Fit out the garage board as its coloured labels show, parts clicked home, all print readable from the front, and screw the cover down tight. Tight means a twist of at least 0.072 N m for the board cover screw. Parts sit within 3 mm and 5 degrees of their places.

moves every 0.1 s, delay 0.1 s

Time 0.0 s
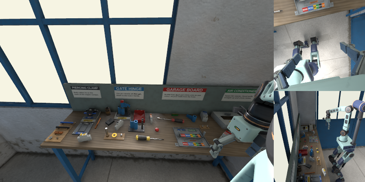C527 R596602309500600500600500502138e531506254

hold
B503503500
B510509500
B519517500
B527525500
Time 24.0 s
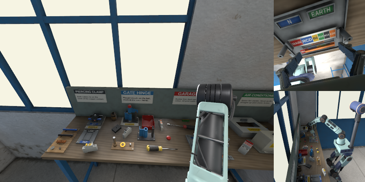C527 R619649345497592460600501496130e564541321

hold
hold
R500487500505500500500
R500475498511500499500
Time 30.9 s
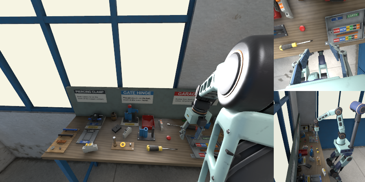C528 R569622347501600501600499504062e539508275

R435500500500498501500
R434500500500498501500
R434500500500498501500
R435500500499498501500
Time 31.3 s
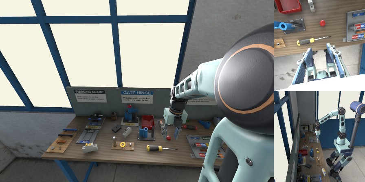C527 R541621347501600501600499507055e534507270

R436500500499498501500
R435500500500498501500
R435500501500498501500
R434500501500497501500
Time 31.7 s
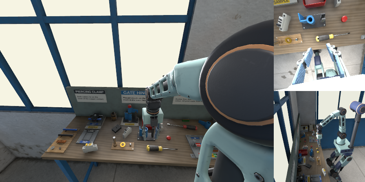C527 R512621346501600500600499510055e530507272

R434501501
R434500501500498501500
R435500501500498501500
R436500501500498501500
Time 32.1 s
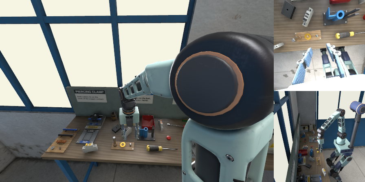C527 R483622346501600500599499513055e523510280

R435500501500497501500
R435500501e472512518
R435500501501498501500
R435501500501498501500
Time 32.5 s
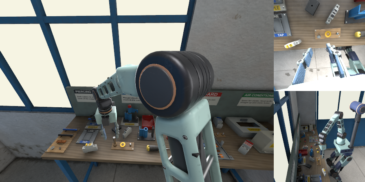C527 R458621346501600500599499516055e514513287

R435504500500498501500
R438509500500497501500
R452522501
R469532501501498501500
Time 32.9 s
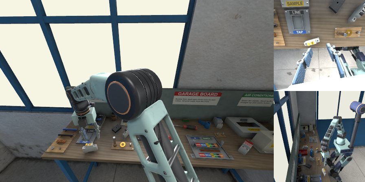C527 R431624346501600499598499519055e499523296

R485525501
R495511501
hold
R501501500500500501500
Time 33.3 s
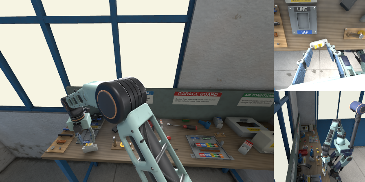C527 R425633346501600500598499520055e492529300

hold
hold
R498512501
R497524503
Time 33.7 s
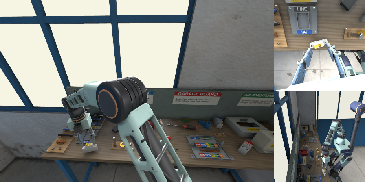C527 R425634346500600500598500520055e492529300

R498526502
R499518501
R500509499
R500503500
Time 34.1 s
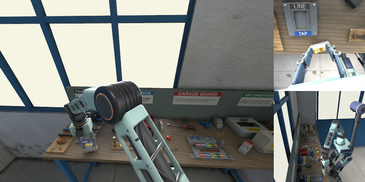C527 R424643347500600500598500520055e489532302

hold
R500499500500500500478
hold
R500500500
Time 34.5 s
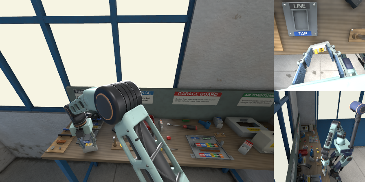C527 R424643347500600500598500520045e489532302

hold
hold
hold
hold
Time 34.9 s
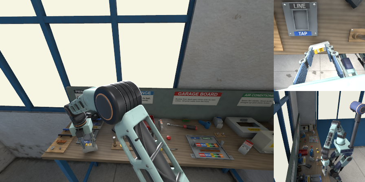C527 R424643347500600500598500520044e489532302

hold
R500483500
R500465500
R500447500500499501500
R503439500500498500500
